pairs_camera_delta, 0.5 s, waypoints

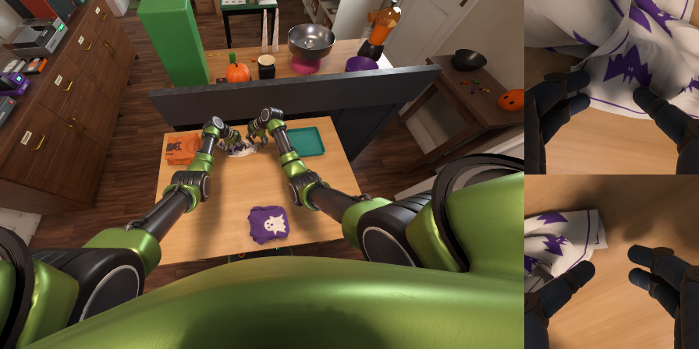R -27 -168 948, 0 44 90, 95 28 -13, 29, tips 0 -24 145, 12 23 146, -12 22 147. L -152 -137 1002, 0 44 90, 95 -27 13, 38, tips 0 28 146, 12 -27 147, -12 -27 147. Base. Camera 862, 0 -44 -90

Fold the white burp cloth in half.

R: position x=+0 y=+0 z=+0 grip=-1 thumb thumb_x=+0 thumb_y=+0 thumb_z=+0 index index_x=+0 index_y=+0 index_z=+0 middle middle_x=+0 middle_y=+0 middle_z=+0 | L: position x=+0 y=+2 z=+5 rotation rx=+0.1 ry=+0.0 rz=+0.0 grip=-3 thumb thumb_x=+0 thumb_y=-3 thumb_z=-1 index index_x=+0 index_y=+2 index_z=+0 middle middle_x=+0 middle_y=+2 middle_z=+0 | base forward=+0 left=+0 turn_left=+0.0
